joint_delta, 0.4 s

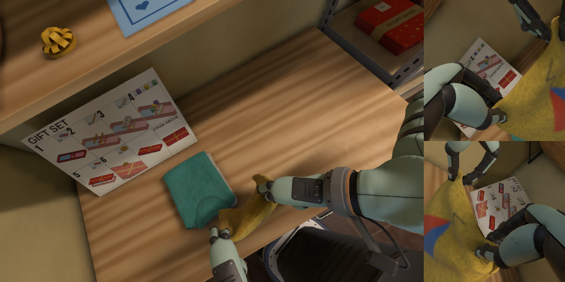R joints 55 37 -50 132 62 -101 84, 408 -11 264, 20 13 -97, 81 53 24, 1, tips 19 31 105, 18 46 107, 7 43 103. L joints 42 45 -36 139 64 -110 88, 416 108 265, 23 -8 -97, -92 32 -24, 2, tips 8 -31 104, 18 -44 105, 4 -47 106. Torso joints 318. Base. Camera 422 45 655, 36 -14 -92, -70 -69 -17

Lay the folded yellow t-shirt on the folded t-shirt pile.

R529436474459487441564499t500539474i496468481m497491494 L459555553482502616388498t511460475i498526484m500516491 B500500500
